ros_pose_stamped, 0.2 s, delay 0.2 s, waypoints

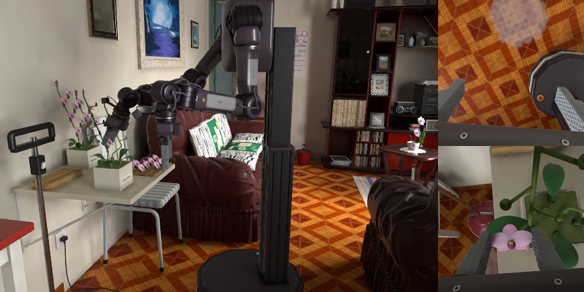R 617 61 229, 47 -15 -87, -29 -96 1, 47. L 342 440 252, 0 0 -100, 0 -100 0, 110. Base. Camera 246 1493 542, -6 -97 -23, -100 6 0
right_pose: {position: {x: 0.6165, y: 0.0614, z: 0.2294}, orientation: {x: 0.957, y: -0.141, z: 0.249, w: 0.040}}
right_gripper: {position: 0.0474}
left_pose: {position: {x: 0.3421, y: 0.4400, z: 0.2523}, orientation: {x: 1.000, y: 0.000, z: -0.001, w: 0.001}}
left_gripper: {position: 0.1100}
base: {forward: 0.0000, left: 0.0000, turn_left: 0.000}

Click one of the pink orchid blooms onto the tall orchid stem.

right_pose: {position: {x: 0.6170, y: 0.0615, z: 0.2219}, orientation: {x: 0.957, y: -0.137, z: 0.253, w: 0.038}}
right_gripper: {position: 0.0411}
left_pose: {position: {x: 0.3427, y: 0.4394, z: 0.2523}, orientation: {x: 1.000, y: 0.000, z: 0.000, w: 0.000}}
base: {forward: -0.0008, left: -0.0003, turn_left: 0.000}
